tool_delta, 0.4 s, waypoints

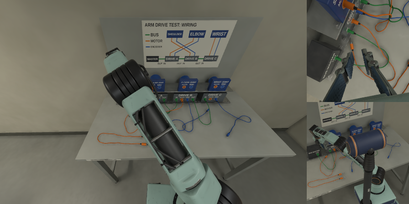R -121 461 608, 25 95 21, 65 0 -76, 25. Base. Camera 663, 0 67 74, 100 0 0

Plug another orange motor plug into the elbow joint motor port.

R528467507 B500500500
